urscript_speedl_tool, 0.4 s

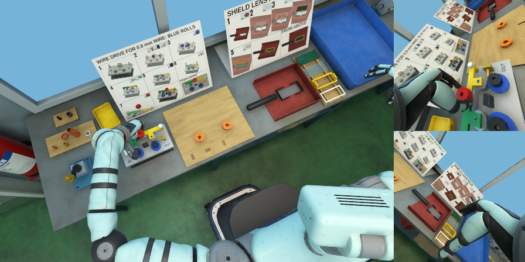R 543 619 333, 0 100 0, -42 0 91, 81, tips 13 -10 103, 18 89 104, 3 89 105. L -218 850 263, -1 100 -1, -37 -1 -93, 15, tips 14 -20 105, 14 -59 105, 5 -37 54. Base. Camera 966, 0 95 31, 100 0 0

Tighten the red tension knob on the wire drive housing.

speedl(in_tool([0.000, 0.001, 0.000, 0.00, 0.00, 0.00]), a=5) # right
rq_move(0) # right
set_thumb([0.000, 0.000, 0.000]) # right
set_index([0.000, 0.000, 0.000]) # right
set_middle([0.000, 0.000, 0.000]) # right
speedl(in_tool([0.000, 0.000, -0.002, 0.02, -0.01, 1.95]), a=5) # left
rq_move(253) # left
set_thumb([-0.001, 0.008, 0.002]) # left
set_index([-0.002, -0.007, 0.005]) # left
set_middle([0.000, -0.002, -0.002]) # left
set_base([0.000, 0.000, 0.000])
